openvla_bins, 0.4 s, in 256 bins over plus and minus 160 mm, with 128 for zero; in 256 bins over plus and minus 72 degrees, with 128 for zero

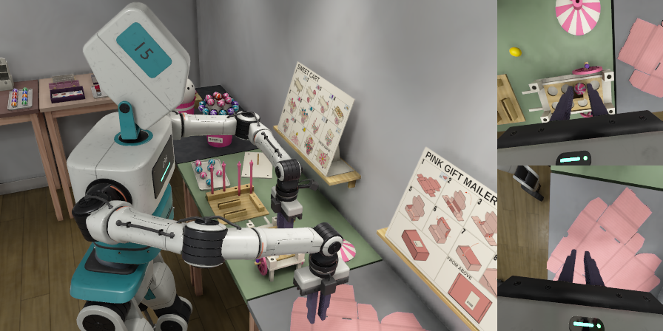R 176 390 1185, -1 85 52, 93 -18 31, 20. L 113 234 1467, -1 85 52, 36 49 -79, 34. Base. Camera 1054, 1 -85 -52

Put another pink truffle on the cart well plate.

128 128 128 128 128 128 40 121 69 112 128 127 127 77 128 128 128
